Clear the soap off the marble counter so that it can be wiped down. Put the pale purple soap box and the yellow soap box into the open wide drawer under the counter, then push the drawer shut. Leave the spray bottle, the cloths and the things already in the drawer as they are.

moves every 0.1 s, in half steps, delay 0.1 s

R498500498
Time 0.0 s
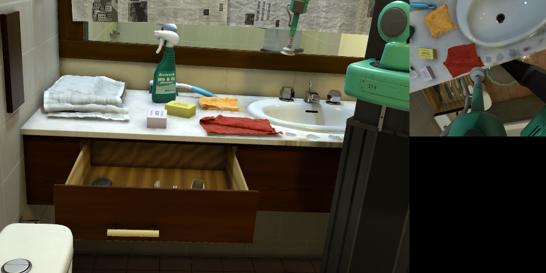C518 R564547607492599511598510480040e606437542

R498504498
R500516498e500518500
R500532498e502536498
R500546498e500546500
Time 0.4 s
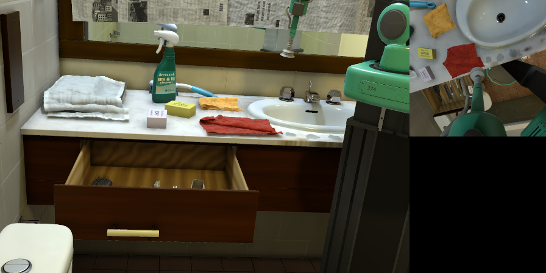C518 R565550607492599511598510480040e605438543

R498552498e497546504
R498550498e497544504
R498544498e500542500
R498540498e500542498
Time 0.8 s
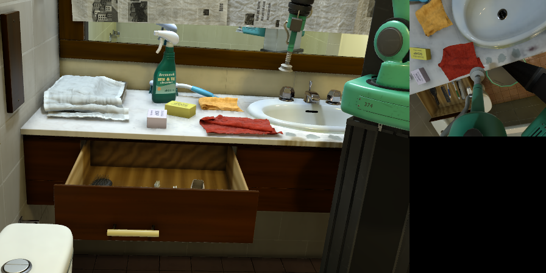C518 R564561607493599511598510480040e605448543

R500540498e500542498
R500536498e502540498
R500524498e503536494
R498510498e503520496
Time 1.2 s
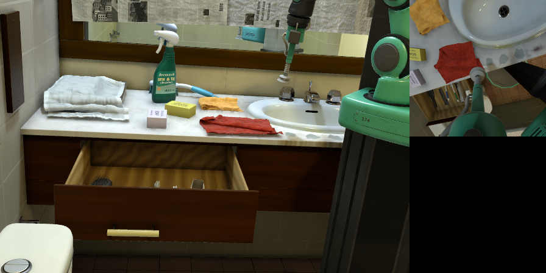C518 R565569607492599511598510480040e605457543

hold
hold
hold
hold
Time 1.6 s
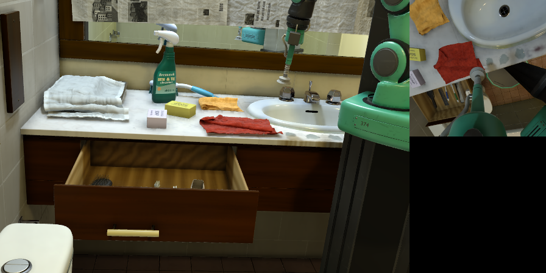C518 R564570607492599511598510480040e606459542

R482504498
R459510497502500502500
R433516497503500506500
R417518497503500508500
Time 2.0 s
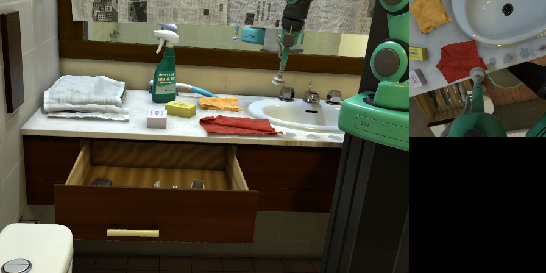C518 R559571607491599512597511480040e604460544

R405520497505500507500
R400522495505500509500
R398522495506498511500
R401522497504498512500
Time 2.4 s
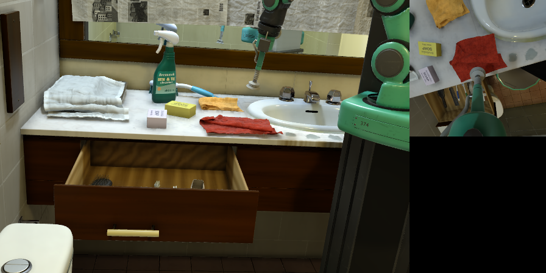C518 R538576606486598515597517481040e595463548

R402522495504500512500
R400522495504500512500
R400522495504500512500
R400522495504500514500
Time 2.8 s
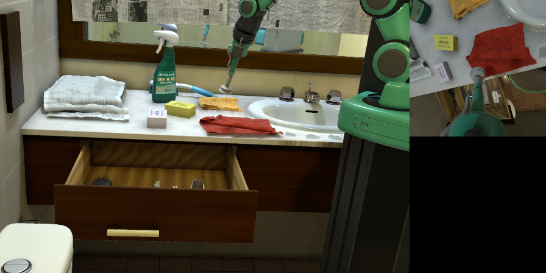C518 R516581606479596517595524482040e584469552

R401520497504498514500
R400520495504498512500
R400520495504500512500
R400522495504500512500
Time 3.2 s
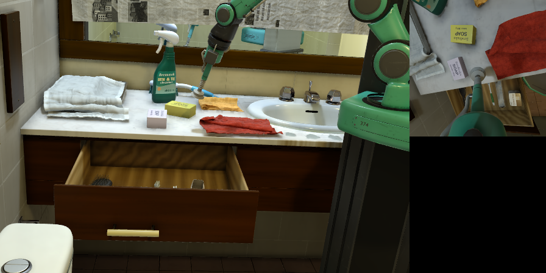C518 R495586605471594519593532483040e572477555

R407520496502498512500
R415518497501498510500
R437512498501500508500
R459508495
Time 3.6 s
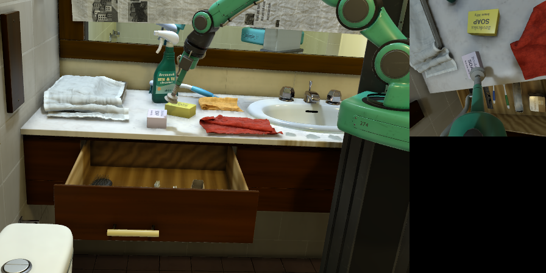C518 R475590605465592520591538484040e561488557

R482502498501500504500
R496500499
hold
hold
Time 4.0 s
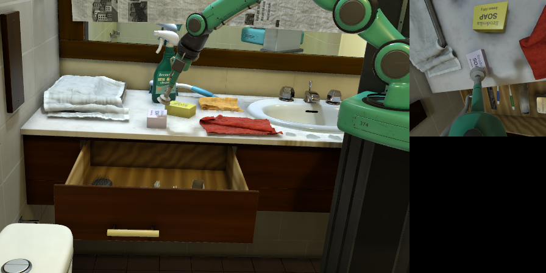C518 R471591604463591520590540484040e558492557

hold
hold
R502496498
hold
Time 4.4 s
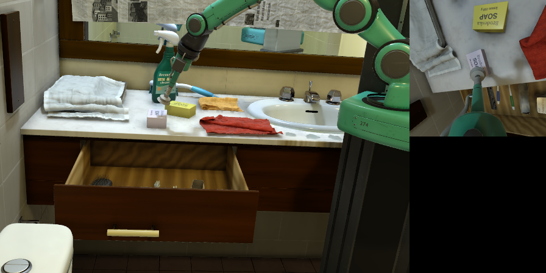C518 R471591604463591520590540484040e559492557

hold
hold
R493514509497500494500
R486530518494500489500
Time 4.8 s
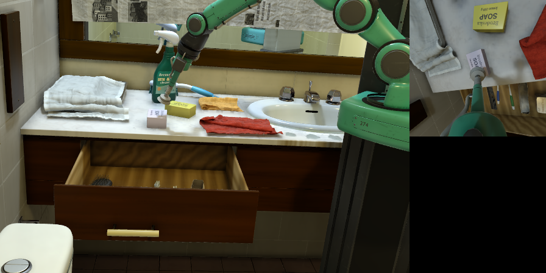C518 R471591604464591520590540484040e559492557

R484540518494500489500
R486536514497500492500
R487532510
R491530507
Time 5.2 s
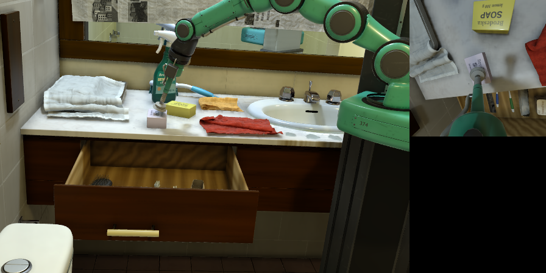C518 R468599608471594517593532482040e553503561

R491528505
R492524503500500500460
R496518501
R502514500
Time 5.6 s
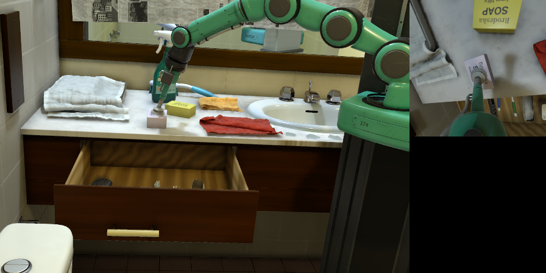C518 R465604610470594517593532482040e551510562

R504508497
hold
R496500499
R494486501
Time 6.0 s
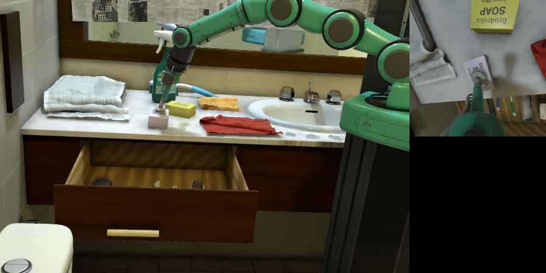C518 R467604609471594516593532482000e550512563

R496464501
R500446498
R502446498
R500458498503500504500
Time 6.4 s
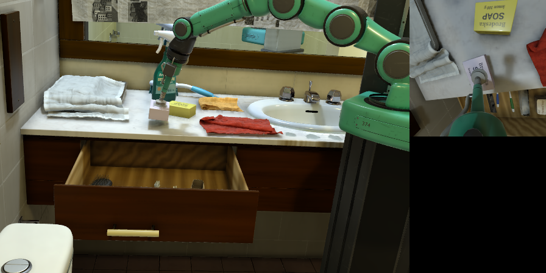C518 R467596609471594516593532482000e551508562

R498478500
hold
hold
hold
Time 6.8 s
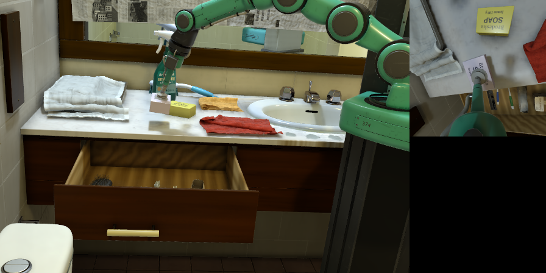C518 R468592609470594516593532483000e553504561

hold
R494500501
R490502501
hold
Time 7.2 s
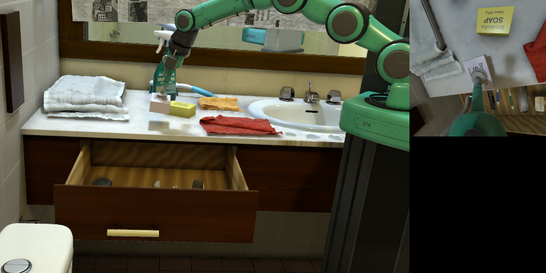C518 R467592609470594517593532482000e553504561

hold
hold
hold
R511502488
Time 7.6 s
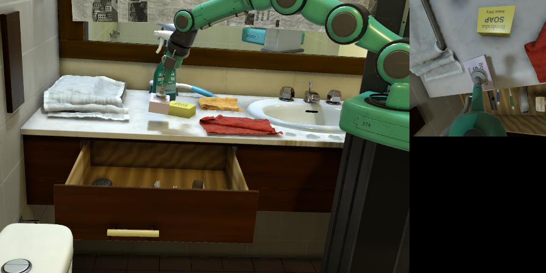C518 R467592609470594517593532483000e552505561

R531502474500500500500
R553500457499500496500
R569500442499500494500
R578500435499500492500
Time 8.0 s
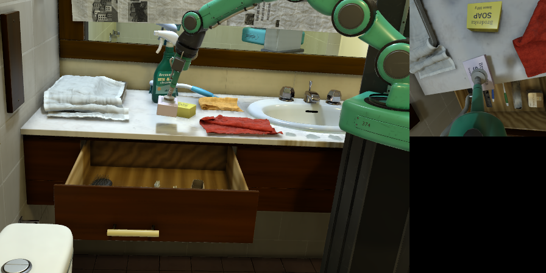C518 R476592602472595516594531482000e556496558

R580500433499500492500
R580502433499498492500
R584504432499498490500
R582512433497500490500
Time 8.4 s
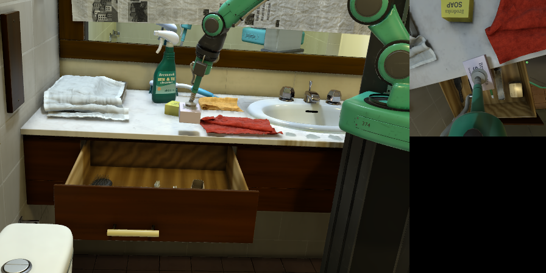C518 R494592587477596515595525483000e565482551

R578524435497500492500
R567540445499500496500
R558556452500500498500
R542570464
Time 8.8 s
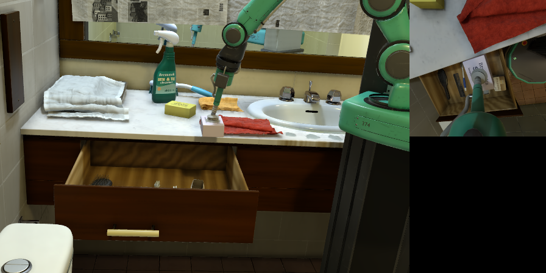C518 R510599574482598513596520482000e572475545

R529578474
R518586485
R509588493
R502588498
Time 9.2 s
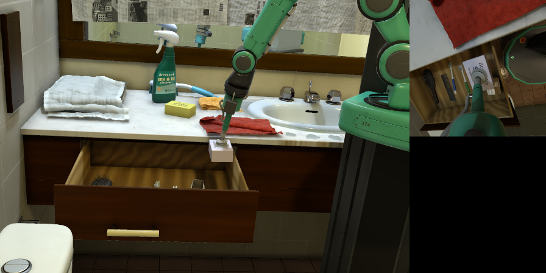C518 R516616569483598512597519482000e567480545

R498584500
R496566501
R496544503
R496522503
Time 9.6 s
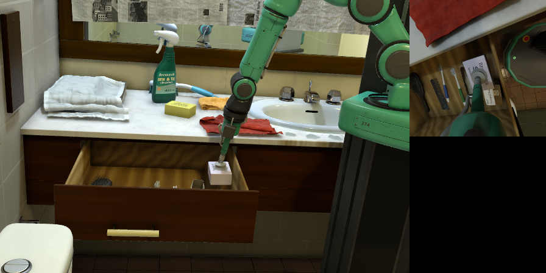C518 R517633569483598512597519482000e559493548

hold
hold
hold
hold
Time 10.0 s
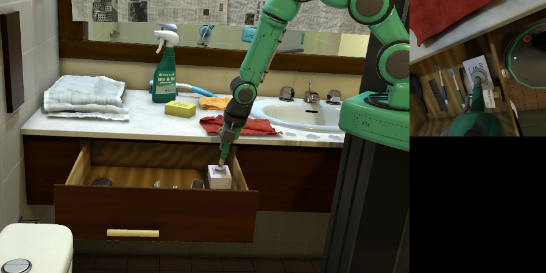C518 R517634569483598512597519482000e558495548

hold
R495498505
R495496505
hold
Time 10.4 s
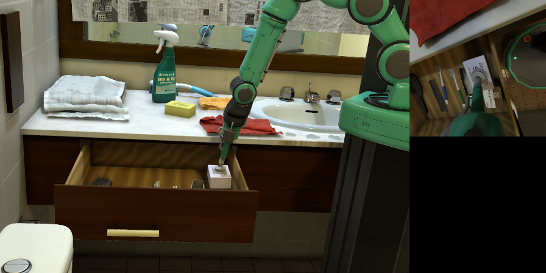C518 R516634569483598513597519482000e558495549

hold
hold
R500512502
R504526501
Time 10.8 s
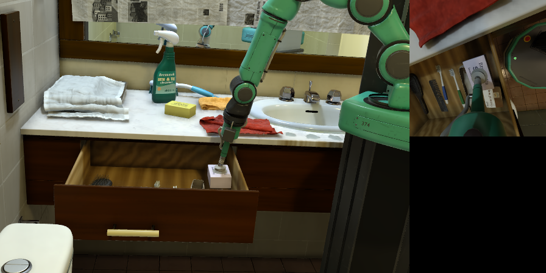C518 R517634569483598513597519482000e558495549

R504536501
R496534503
R496530503
R494524503
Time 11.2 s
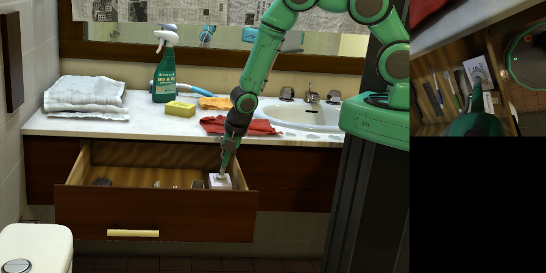C518 R518642569483598512597519482000e557501549

R494520503
R496516503
R496510503
R494506503500500500530
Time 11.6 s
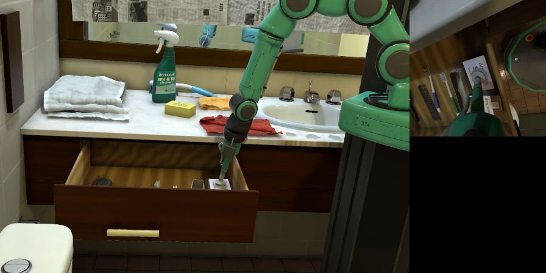C518 R518646569483598513597519482000e557506550

hold
hold
hold
hold
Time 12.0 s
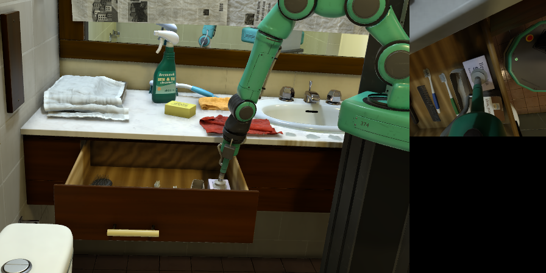C518 R517647569483598512597519482040e556506550

hold
hold
hold
R502482498
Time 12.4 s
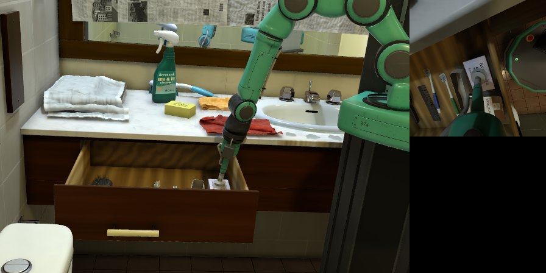C518 R517647569483598512597519482040e557506550

R505460495500498500500
R505440495
R504426497500498498500
R500412498502496498500
